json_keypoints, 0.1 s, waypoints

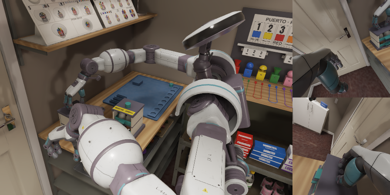R 786 -12 206, 0 0 -100, 50 87 0, 29, tips 21 33 153, 34 82 155, 9 84 154. L 545 416 304, 1 0 -100, -100 0 -1, 60, tips 21 -18 153, 30 -98 155, 6 -98 155. Base. Camera 110 916 931, 22 -83 -51, -96 -29 5
{"right": {"points": [785.3, -12.4, 326.4, 773.4, -33.5, 206.3, 798.1, 9.2, 206.5], "thumb": [21.2, 33.3, 153.1], "index": [33.7, 82.4, 154.8], "middle": [8.8, 83.7, 154.5]}, "left": {"points": [544.2, 415.5, 424.2, 505.2, 415.5, 303.8, 585.5, 415.5, 304.6], "thumb": [21.5, -17.6, 153.4], "index": [29.6, -98.2, 154.8], "middle": [6.0, -98.3, 154.5]}, "base": [0.0, 0.0, 0.000]}

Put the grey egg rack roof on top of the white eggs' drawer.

{"right": {"points": [786.1, -14.5, 325.8, 770.7, -38.6, 205.4, 801.0, 13.8, 206.2], "thumb": [21.1, 24.3, 153.1], "index": [33.2, 85.0, 154.9], "middle": [8.8, 85.6, 154.5]}, "left": {"points": [543.5, 415.7, 424.1, 506.2, 415.5, 303.3, 585.6, 414.7, 304.9], "thumb": [21.7, -17.3, 153.3], "index": [29.7, -98.4, 155.0], "middle": [5.9, -99.0, 154.4]}, "base": [0.0, -0.2, 0.000]}
